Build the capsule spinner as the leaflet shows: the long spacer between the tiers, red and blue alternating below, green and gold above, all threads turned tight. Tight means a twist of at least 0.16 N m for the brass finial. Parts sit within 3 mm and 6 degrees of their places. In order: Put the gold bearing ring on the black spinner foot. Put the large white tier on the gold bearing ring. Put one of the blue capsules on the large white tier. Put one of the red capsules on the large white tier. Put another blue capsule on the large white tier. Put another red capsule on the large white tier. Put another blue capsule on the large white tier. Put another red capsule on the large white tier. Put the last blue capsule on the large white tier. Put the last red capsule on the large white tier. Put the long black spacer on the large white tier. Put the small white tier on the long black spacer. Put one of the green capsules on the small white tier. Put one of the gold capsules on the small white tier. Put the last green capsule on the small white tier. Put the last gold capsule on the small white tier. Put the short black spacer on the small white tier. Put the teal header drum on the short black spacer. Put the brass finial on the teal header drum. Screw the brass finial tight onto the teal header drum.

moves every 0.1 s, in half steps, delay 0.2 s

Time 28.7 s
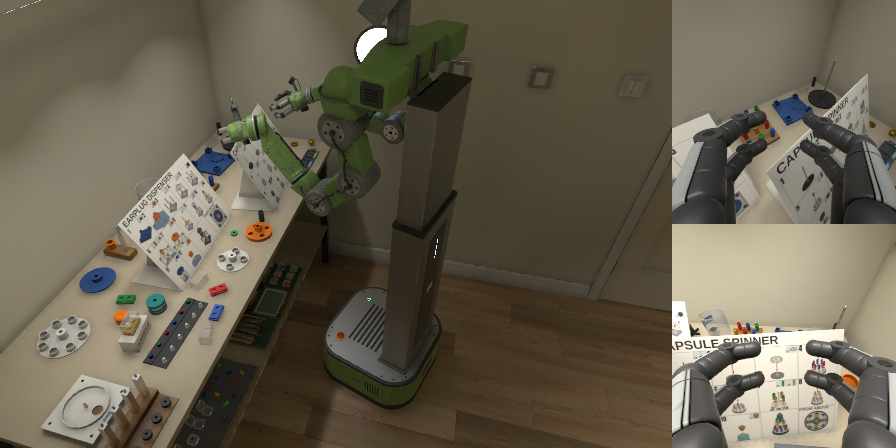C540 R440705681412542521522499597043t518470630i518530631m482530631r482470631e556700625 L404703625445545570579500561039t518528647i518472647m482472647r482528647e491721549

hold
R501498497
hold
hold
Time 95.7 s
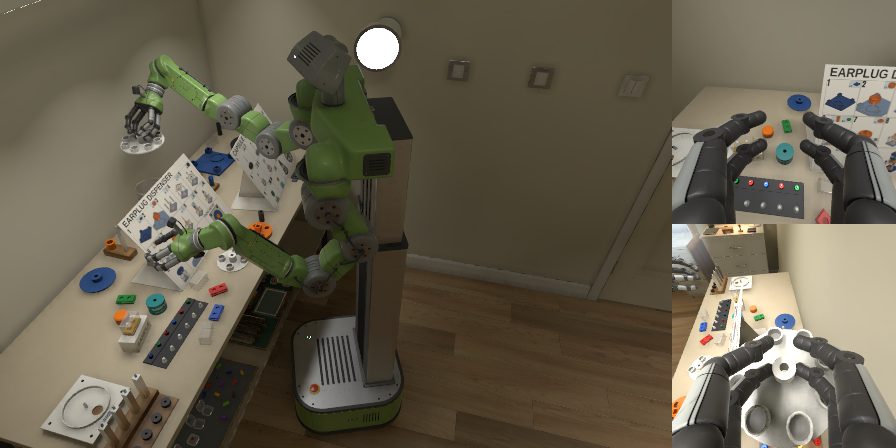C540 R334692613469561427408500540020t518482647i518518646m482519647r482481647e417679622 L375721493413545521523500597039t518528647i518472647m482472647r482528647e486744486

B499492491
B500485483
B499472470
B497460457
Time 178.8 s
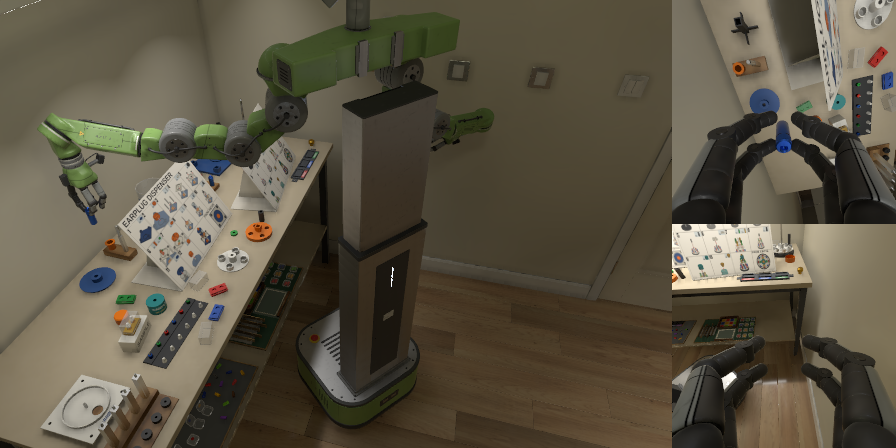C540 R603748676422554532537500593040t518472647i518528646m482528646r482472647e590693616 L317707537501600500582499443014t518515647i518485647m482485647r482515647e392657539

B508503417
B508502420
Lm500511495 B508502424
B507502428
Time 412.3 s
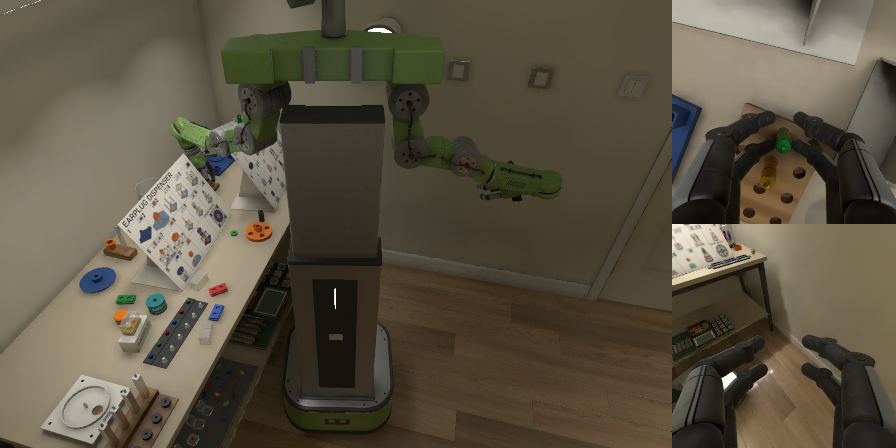C540 R639747595451554569582500558040t518472647i518528646m482528646r482472647e597686551 L367771644520598501507500400016t518517646i518484647m482483647r482517647e410692593

Lt500488495i500517492m500520491r500480491
Lt500495498i500508497m500518493r500482493
Lt500508503i500489505m500500501r500500501
Li500488505m500500502r500500502
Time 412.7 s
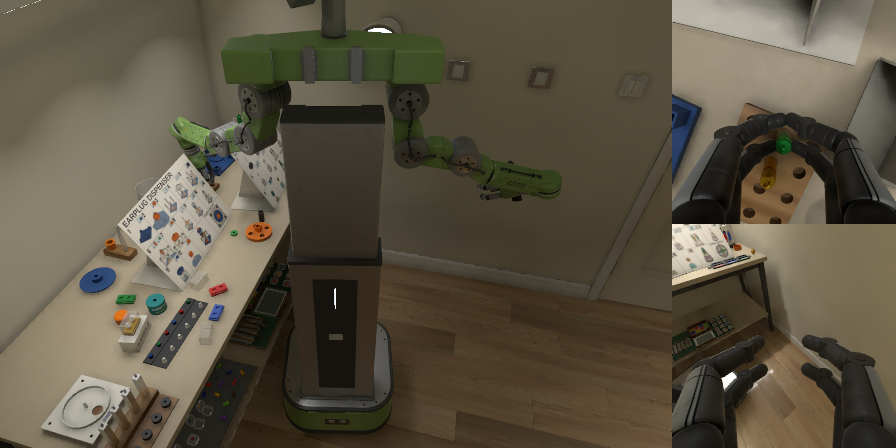C540 R639747595451554569582500558040t518472647i518528646m482528646r482472647e597686551 L367771644520598501507500400000t518508643i518496642m482485645r482515645e410692593

Lt500507503i500490504
L500494497e501504498
L500488497e501502498
L500474497501500498500e501500498
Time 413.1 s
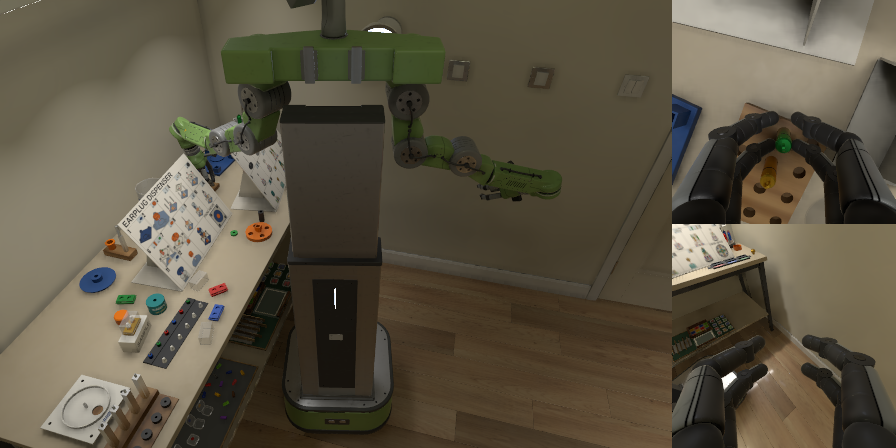C540 R639747595451554569582500558040t518472647i518528646m482528646r482472647e597686551 L367770644520598501507500400013t518515646i518486646m482483648r482517648e410692592

L500460500501498498500m500503499r500498499
L495450503500490497500r500497499
L490444510498482499500
L484442518500474500500m500503499r500497499
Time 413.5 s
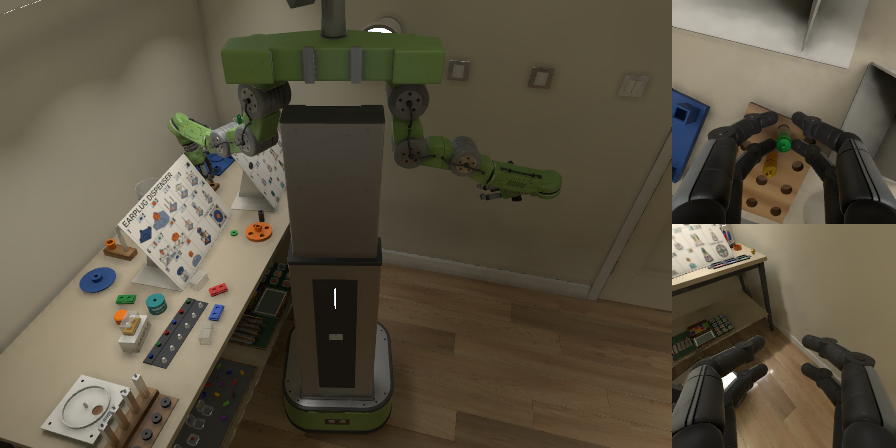C540 R639747595451554569582500558040t518472647i518528646m482528646r482472647e597686551 L367763645521598502510500400014t518516647i518485646m482483648r482517647e410691592

L481444524500466500500
L477442526500462500500m500504498r500496498
L476442524500462500500
L476444524501462498500
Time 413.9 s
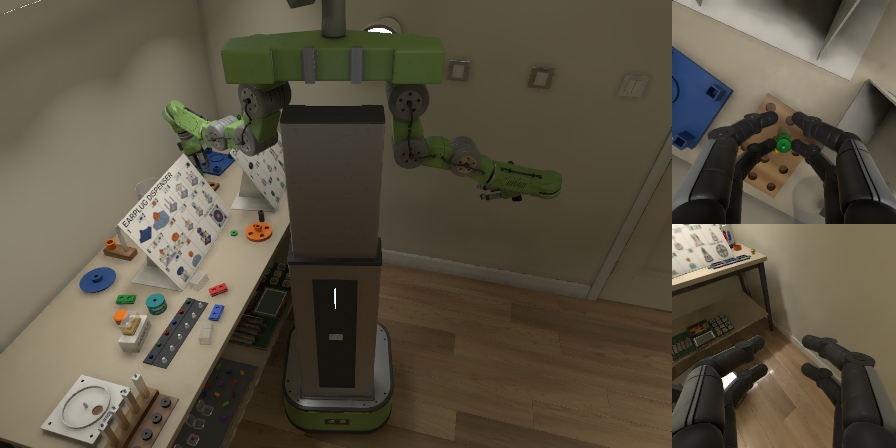C540 R639747595451554569582500558040t518472647i518528646m482528646r482472647e597686551 L363752649519598507532500405014t518516647i518485646m482484647r482516647e408685594

L476444524501462498500
L476442524500462500500
L476442524500462500500m500505498
L479444524500462500500r500496498
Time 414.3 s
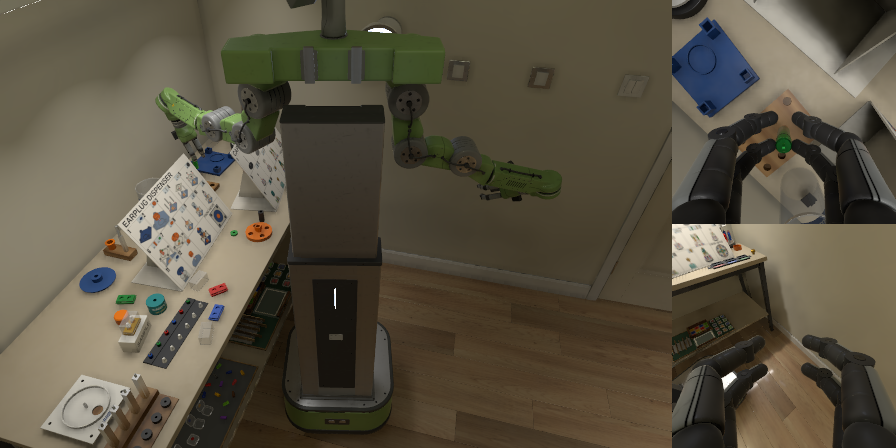C540 R639747595451554569582500558040t518472647i518528646m482528646r482472647e597686551 L358740655517598512557500418014t518516647i518485646m482484647r482516647e405677596

L477444523500460500500r500495498
L476444524500462500500m500505499
L474444523500462500500e487466513
L476444521500462500500e486468515
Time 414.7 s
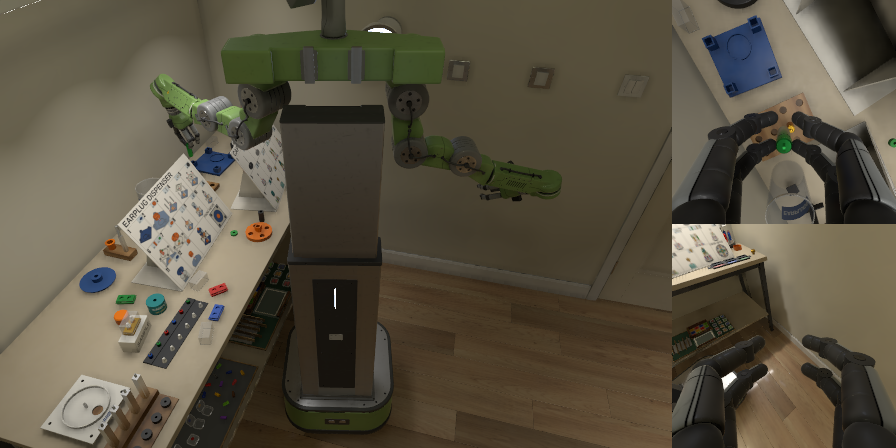C540 R639747595451554569582500558040t518472647i518528646m482528646r482472647e597686551 L353729660514598516577500437014t518516647i518485646m482484646r482516646e402669599

L478446521500464500500r500494499
L482456516500472500500
L487470510502480501500
hold
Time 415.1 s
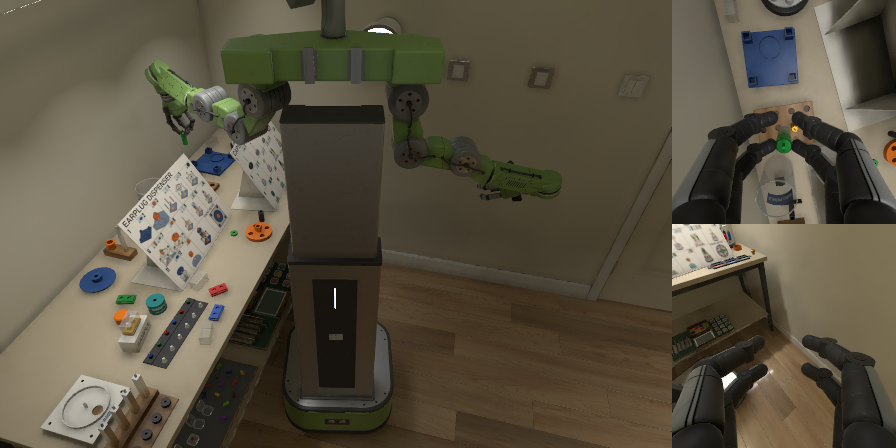C540 R639747595451554569582500558040t518472647i518528646m482528646r482472647e597686551 L349718665510598518590499457014t518516647i518485646m482484647r482516647e399662602

L498494499r500494498
L501498498500500500500m500506498
hold
hold
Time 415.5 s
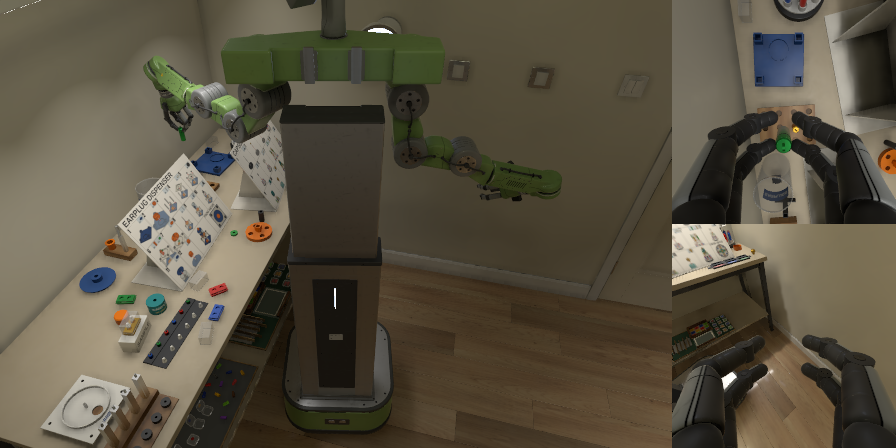C540 R639747595451554569582500558040t518472647i518528646m482528646r482472647e597686551 L348716666508598519592500462014t518516647i518485646m482484647r482516647e399661602

Lr500493498
B503499500
B510497500
B518494501
Lm500507497r500493497 B525492501
